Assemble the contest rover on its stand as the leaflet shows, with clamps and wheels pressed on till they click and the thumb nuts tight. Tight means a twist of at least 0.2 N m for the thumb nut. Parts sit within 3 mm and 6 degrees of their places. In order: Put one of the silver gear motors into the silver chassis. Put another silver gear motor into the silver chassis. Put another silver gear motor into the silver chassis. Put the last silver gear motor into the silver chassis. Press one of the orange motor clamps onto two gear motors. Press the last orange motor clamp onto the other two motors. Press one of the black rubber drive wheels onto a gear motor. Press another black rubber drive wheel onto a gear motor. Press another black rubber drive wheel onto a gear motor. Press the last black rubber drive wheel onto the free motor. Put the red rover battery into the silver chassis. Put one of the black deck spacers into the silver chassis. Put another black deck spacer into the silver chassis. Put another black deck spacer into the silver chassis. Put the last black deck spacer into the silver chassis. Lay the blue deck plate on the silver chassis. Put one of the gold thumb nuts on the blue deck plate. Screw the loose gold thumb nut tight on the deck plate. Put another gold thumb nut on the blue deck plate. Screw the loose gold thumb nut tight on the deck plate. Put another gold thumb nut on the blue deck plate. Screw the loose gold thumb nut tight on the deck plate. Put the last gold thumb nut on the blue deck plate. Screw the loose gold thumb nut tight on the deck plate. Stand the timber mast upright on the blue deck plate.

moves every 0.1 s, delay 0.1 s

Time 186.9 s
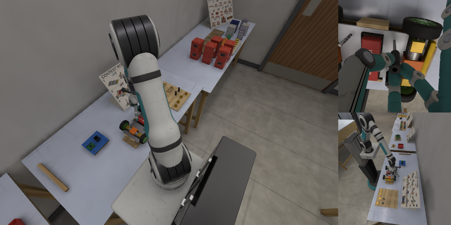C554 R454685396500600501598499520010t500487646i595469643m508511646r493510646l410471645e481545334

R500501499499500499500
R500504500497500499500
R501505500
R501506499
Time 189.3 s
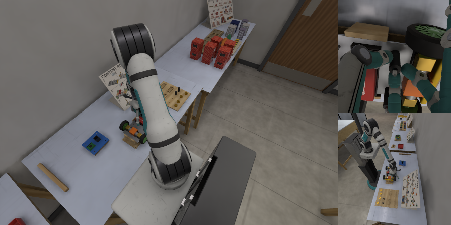C554 R454699396501600499598499520022t500481647i601467639m511516646r489515647l402468640e477553343

Ri509497492l488496491
R500495499i510497492l491497492
R500489499i508497493l493498494
R501482499
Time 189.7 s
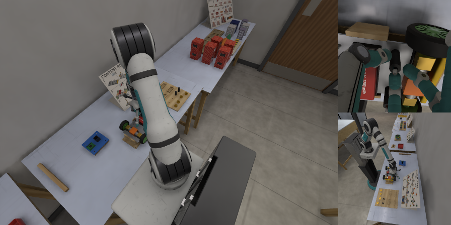C554 R454697395501600499598499520025t500480647i607465634m512517647r488516647l390464631e478552342

R503479501t500498500i504499497m501501500r499501500l498499498
R511480510500502500500i503499498
R521484520500504500500i504499497r499501500
R532490529500506500500i504499496
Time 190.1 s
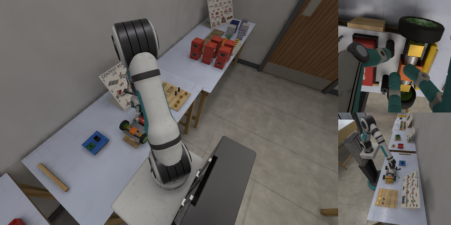C554 R458689400501600499598499517027t500478647i610464632m513517647r488517647l388464629e482549340

R538495535500508500500i503499497
R541498538500509500500
R542499538501509500500
R541499538501508500500
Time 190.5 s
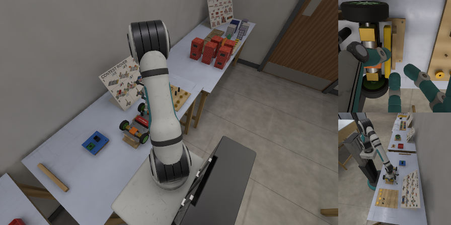C554 R475688416500600499600500504028t500478647i612464630m513517647r487518647l388464629e490553347

R541499538501508500500
R541500538501508500500
R541500538501508500500
R541500537501509499500
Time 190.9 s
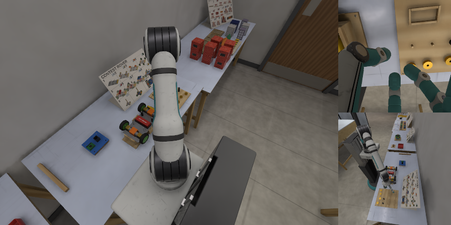C554 R493688434500600499600500492028t500478647i612464630m513517647r487518647l388464629e498561356

R540501536501508499500
R535508533501507500500
R530517528501507500500
R524525521501505500500
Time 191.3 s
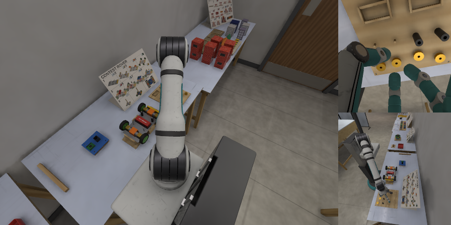C554 R508693449500600499598500481028t500478647i612464630m513517647r487518647l388464629e505573364

R517528515501503500500
R510525509501502499500
R506518504
R503509501501501500500
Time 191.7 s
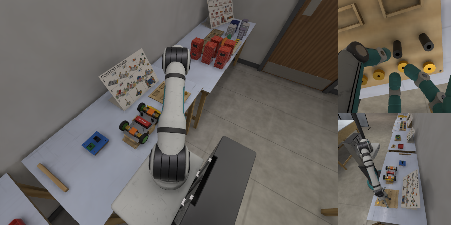C554 R514704454500600500597500477028t500478647i612464630m513518647r487518647l388464629e507584369

hold
hold
hold
hold
hold
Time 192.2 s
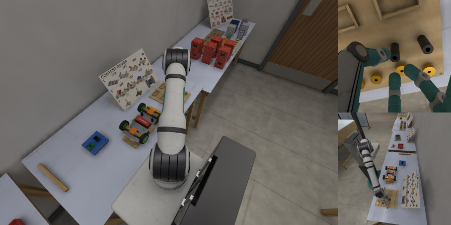C554 R514704454500600500597500477028t500478647i612464630m513518647r487518647l388464629e508584370

R499498498
hold
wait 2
R500505500
R500511501t500502500m499499500r501498500
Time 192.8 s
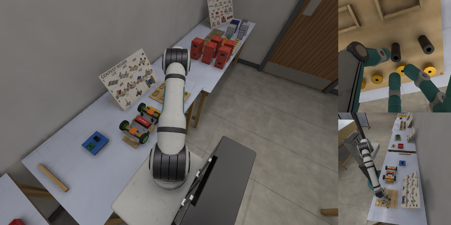C554 R514704454500600500597500477028t500478647i612464630m513518647r487518647l388464629e507585370

R500513500t500503500
R500511499t500504498i499500501m498497498r502497498l501500501
R500506499t500501500i500500499m499499500r501499500l499500500
Rr501499500
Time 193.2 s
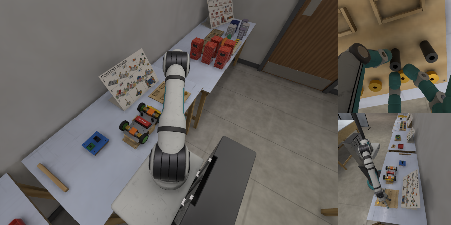C554 R514710454500600500597500477022t500481646i612464630m511516646r489515646l388464629e507588371

Rt500504499i499500501m498497499r502497499l502501502
Rt500500501i501500499m500499500r501499500l501500500
Rt500503500i501500500m498497500r502497500
Rt500503501r502497501
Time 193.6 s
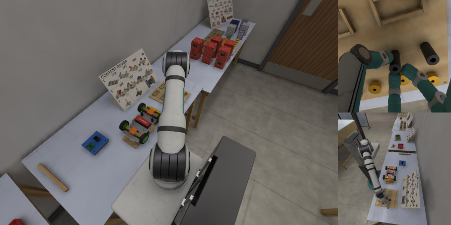C554 R514710454500600500597500477019t500482646i612464630m511514646r490514646l389464630e507588371

Rt500505500m498497500r503496500
Rt500505500m497496500r503496500l499500500
Rr503495500
Rt500502498m499499499r502498498
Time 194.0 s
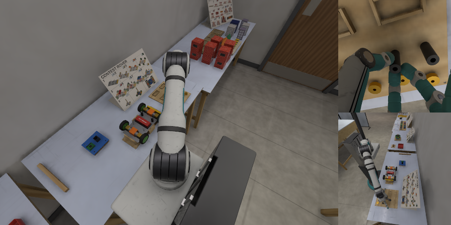C554 R514710454500600500597500477012t500486647i613463629m509512647r492511648l387463628e507588371

Rt500506496i498500502m497496497r504495496l504501503
Rt500511494i495502505m495494495r506493494l506502505
Rt500511494i493502506m494493495r506492494l506502505
Ri493502506l506502505
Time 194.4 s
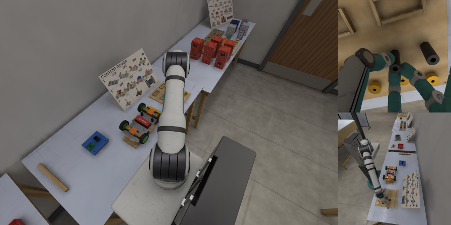C554 R514710454500600500597500477011t500487646i610464632m509511646r492510647l391465632e507588371

Ri494502505l506502505
Ri494502505l506502505
Rl506502504
Ri496501503l506502504
